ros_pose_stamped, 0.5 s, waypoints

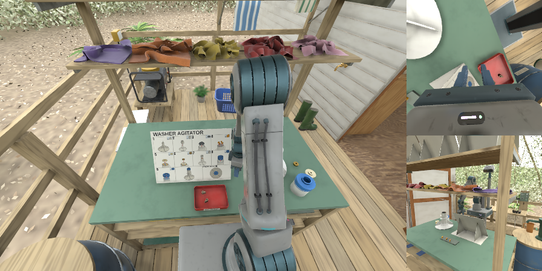R 405 -46 152, -15 -4 -99, -90 43 12, 31. Base. Camera 4 145 824, 70 -4 -71, -6 -100 0
pose: {position: {x: 0.4052, y: -0.0456, z: 0.1521}, orientation: {x: 0.535, y: -0.841, z: -0.022, w: 0.074}}
gripper: {position: 0.0305}
base: {forward: 0.0000, left: 0.0000, turn_left: 0.000}

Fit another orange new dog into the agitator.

pose: {position: {x: 0.5388, y: -0.1343, z: 0.2126}, orientation: {x: 0.668, y: -0.744, z: -0.003, w: 0.007}}
